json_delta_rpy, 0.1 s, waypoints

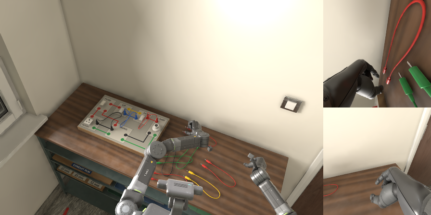R 636 -196 965, 32 55 -77, 87 -50 0, 18, tips 15 23 124, 15 69 125, 7 44 74, -10 40 66, -22 39 60. L 750 210 884, 9 76 -64, -99 4 -10, 12, tips 15 -28 125, 15 -66 126, 6 -44 74, -10 -40 66, -22 -39 60. Base. Camera -383 -156 2364, 61 30 -74, 45 -89 2

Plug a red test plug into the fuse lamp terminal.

{"right": {"position": {"x": 0.2, "y": 0.0, "z": -0.3}, "grip": 0.18, "thumb": {"thumb_x": 0.1, "thumb_y": -0.2, "thumb_z": 0.0}, "index": {"index_x": -0.1, "index_y": 0.2, "index_z": 0.0}, "middle": {"middle_x": 0.0, "middle_y": -0.1, "middle_z": 0.0}, "ring": {"ring_x": 0.0, "ring_y": 0.9, "ring_z": 0.0}, "little": {"little_x": 0.2, "little_y": 0.0, "little_z": 0.1}}, "left": {"position": {"x": 0.8, "y": 1.2, "z": -24.4}, "rotation": {"roll": -0.1, "pitch": 0.1, "yaw": 0.0}, "grip": 0.12, "thumb": {"thumb_x": 0.1, "thumb_y": 0.0, "thumb_z": 0.0}, "index": {"index_x": -0.3, "index_y": 0.4, "index_z": 0.1}, "middle": {"middle_x": 0.0, "middle_y": 0.0, "middle_z": 0.1}, "ring": {"ring_x": 0.0, "ring_y": 0.0, "ring_z": 0.1}, "little": {"little_x": 0.2, "little_y": 0.0, "little_z": 0.1}}, "base": {"forward": -0.1, "left": -0.6, "turn_left": 0.0}}
